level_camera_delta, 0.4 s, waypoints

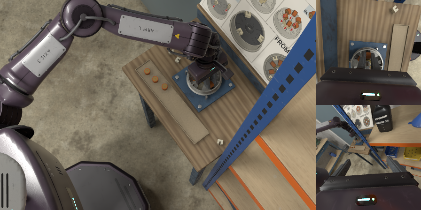R 106 975 -169, 14 51 85, 81 43 -39, 110. L 110 1221 421, 15 97 -21, -82 0 -58, 14. Base. Camera 1291, -4 96 28, 100 4 0

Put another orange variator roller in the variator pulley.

R500500500 L501512500500500500493
